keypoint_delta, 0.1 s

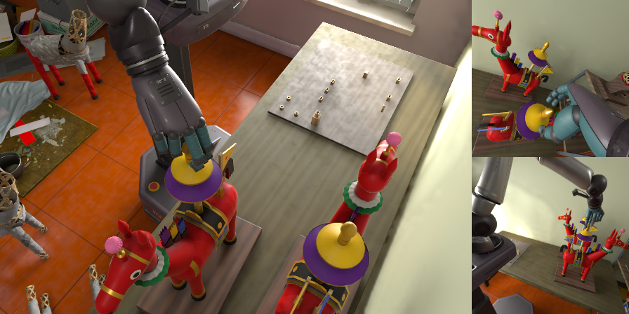R -76 482 366, 0 100 0, 57 0 -82, 50, tips 15 14 124, 24 79 125, 6 80 126, -10 41 65, -22 39 59. Base. Camera 1672, 0 81 58, 100 0 0

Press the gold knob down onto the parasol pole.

R501493500497500503502500496t500500500i500500500m500500499r500500501l500500501 B500500500
